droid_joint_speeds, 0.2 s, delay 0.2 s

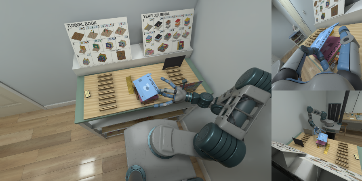R joints 110 -62 57 131 -77 17 65, 347 -66 125, 48 86 -18, 11 -26 -96, 0, tips 0 -6 156, 97 0 156, 0 9 157, -98 0 156. Torso joints 579. Base. Head -10 58. Camera 8 151 737, 52 -9 -85, -17 -99 0

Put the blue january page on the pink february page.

[-0.01, 0.01, 0.03, 0.00, 0.01, -0.01, 0.01, 1.00, 0.000, 0.000, 0.000, 0.000, 0.000, 0.000, 0.000, 0.000, 0.000, 0.000, 0.000, 0.000, 0.000, 0.000, 0.000, 0.00, 0.00, 0.00]
